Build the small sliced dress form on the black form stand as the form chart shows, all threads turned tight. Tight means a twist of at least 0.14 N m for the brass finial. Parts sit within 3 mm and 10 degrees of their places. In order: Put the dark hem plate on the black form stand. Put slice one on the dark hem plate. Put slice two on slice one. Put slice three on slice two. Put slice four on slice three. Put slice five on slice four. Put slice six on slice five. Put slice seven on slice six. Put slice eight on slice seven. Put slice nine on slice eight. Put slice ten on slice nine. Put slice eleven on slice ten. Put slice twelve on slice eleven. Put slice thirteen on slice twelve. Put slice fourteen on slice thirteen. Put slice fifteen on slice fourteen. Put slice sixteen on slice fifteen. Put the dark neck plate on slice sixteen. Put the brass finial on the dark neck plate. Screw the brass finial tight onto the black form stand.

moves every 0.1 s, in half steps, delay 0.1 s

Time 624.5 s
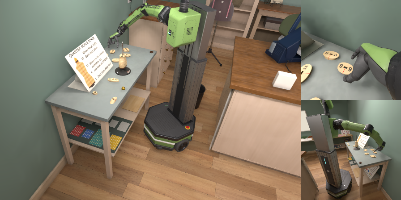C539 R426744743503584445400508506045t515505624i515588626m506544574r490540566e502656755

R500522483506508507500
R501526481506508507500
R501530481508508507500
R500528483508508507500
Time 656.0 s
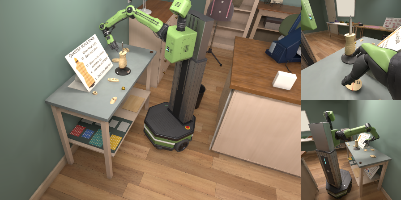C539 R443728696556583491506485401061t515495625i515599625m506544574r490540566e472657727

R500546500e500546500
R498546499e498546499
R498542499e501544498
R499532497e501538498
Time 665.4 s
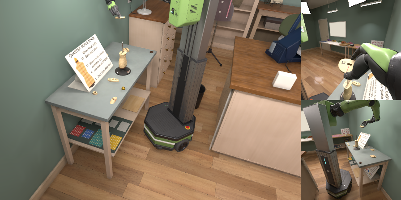C539 R451648683556574463490463408033t517514625i515580625m507545563r490543556e482586741

R500474500e500472500
R500482500e500482500
R498488499e500490500
Re500496500
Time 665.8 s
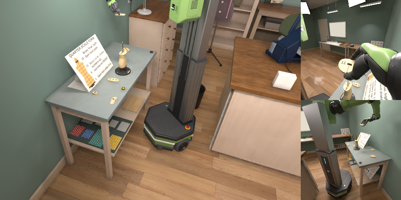C539 R451644683556575464489463408033t517514624i515580625m507545563r490543556e482582741

hold
hold
R507514483499506502500
R511532466497514501500
R516544448496522500500
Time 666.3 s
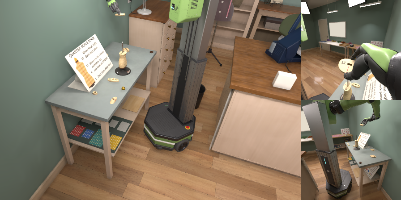C539 R452646681555575462487462408033t516514624i515580625m507545563r490543556e483584742

R518548438495528502500
R516548436497530503500
R516544436497532503500
R511538438496534505500
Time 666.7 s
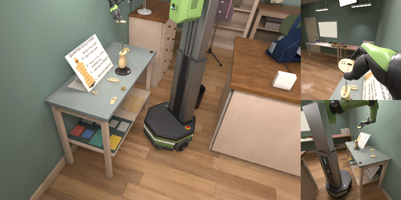C539 R455656669545574450471460413033t516514624i515580625m507545563r490543556e488592747

R510532442496534505500
R505526448496536505500
R504522452497538503500
R500518457497538503500
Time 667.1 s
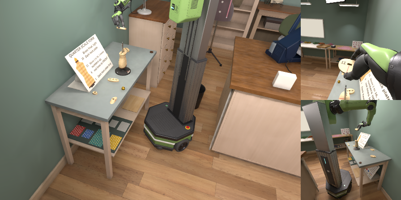C539 R456662657530573439452456424033t516514624i515580625m507545563r490543556e494603751

R498514461497538503500
R493510467497538501500
R491508473498538499500
R491508479501538498500
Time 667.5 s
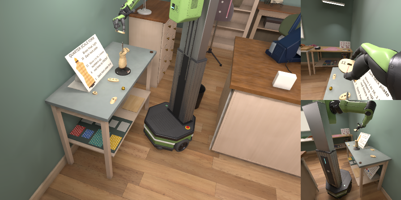C539 R455665649511572432433454441033t516514624i515580625m507545563r490543556e501615753

R491506484501538498500
R491506490501538498500
R491506495501536496500
R494508500502536494500
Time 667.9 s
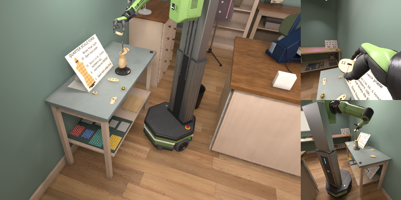C539 R452666646494572431419456461033t516514624i515580625m507545563r490543556e509627752

R492508503501536492500
R495510507502538490500
R498510510504536489500
R501512513504536489500
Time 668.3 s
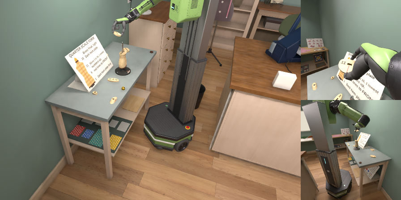C539 R451668648481574435409462483033t516514624i515580625m507545563r490543556e517640748

R503514514505534487500
R507520516504534484500
R511520517505532482500
R517524517506532479500
